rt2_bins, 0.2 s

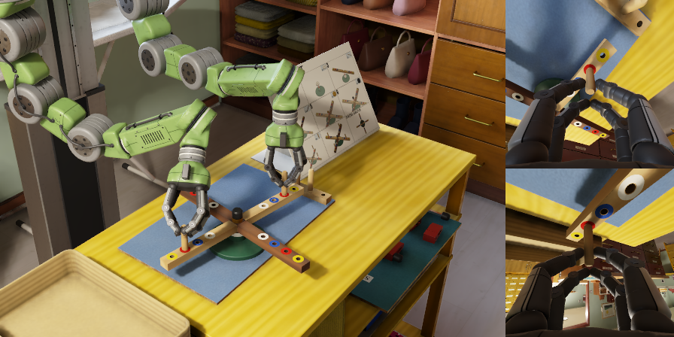R 624 -176 135, 40 -59 -70, 83 56 0, 12, tips 17 -15 146, 18 13 146, -18 7 146, -18 -7 146. L 652 135 130, 10 -10 -99, 83 56 3, 12, tips 18 14 146, 18 -13 146, -18 -6 146, -18 8 146. Base. Camera 1480 -918 987, -56 64 -53, 75 67 1

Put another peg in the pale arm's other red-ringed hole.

0 128 128 128 128 128 128 224 128 125 128 128 130 128 128 131 128 128 125 128 128 128 128 128 128 128 223 128 130 128 128 126 128 128 125 128 128 131 128 128 128 128
